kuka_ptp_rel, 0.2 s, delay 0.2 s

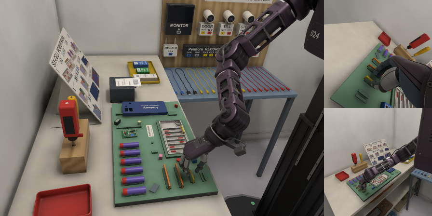R joints 45 5 -89 76 8 -72 86, 468 90 56, 0 -1 -100, 100 0 0, 14, tips 12 26 104, 20 52 106, 6 53 105, -8 34 55, -18 33 50. Torso joints 870. Base. Camera 687 559 603, -19 -81 -55, -98 18 7

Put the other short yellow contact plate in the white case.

PTP_REL {A1 -0.80, A2 0.05, A3 -0.26, A4 -1.47, A5 -0.82, A6 2.33, A7 0.24}
GRIP(14.2)
